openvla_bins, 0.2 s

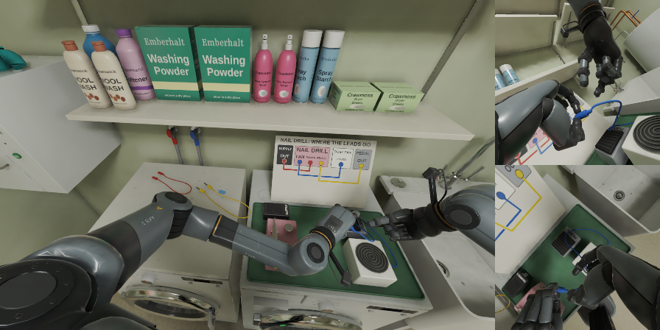R 364 174 533, -79 33 51, 61 47 64, 17, tips 17 24 124, 26 70 125, 6 44 75, -13 40 67. L 310 176 581, 54 21 82, -49 86 10, 1, tips 17 -32 108, 25 -54 109, 6 -45 65, -13 -42 58. Base. Camera 703, 0 -75 -66

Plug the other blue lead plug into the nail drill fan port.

127 128 128 128 128 128 44 128 128 128 128 128 128 128 128 128 128 128 128 128 128 128 128 128 128 0 128 128 128 128 128 128 128 128 128 128 128 128 128 128 128
